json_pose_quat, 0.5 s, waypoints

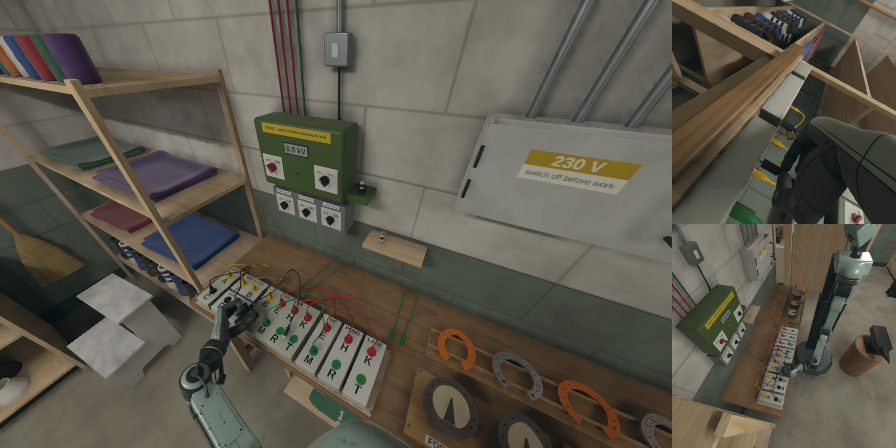R 551 -336 95, -26 -95 -17, 97 -26 0, 0, tips 22 45 129, 25 66 131, 8 53 90, -13 48 80. Base. Head -62 38. Camera 71 -76 839, 37 -70 -62, -88 -47 0
{"arm": {"position": [0.551, -0.336, 0.095], "rotation": [0.390, 0.608, 0.466, -0.510], "gripper": 0.000, "thumb": [0.022, 0.045, 0.129], "index": [0.025, 0.066, 0.131], "middle": [0.008, 0.053, 0.090], "ring": [-0.013, 0.048, 0.080]}, "base": [0.000, 0.000, 0.000], "head": [-1.083, 0.664]}

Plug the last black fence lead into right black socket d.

{"arm": {"position": [0.551, -0.336, 0.077], "thumb": [0.027, 0.069, 0.113], "index": [0.031, 0.042, 0.114], "middle": [0.008, 0.052, 0.086], "ring": [-0.013, 0.048, 0.076]}, "head": [-1.076, 0.667]}
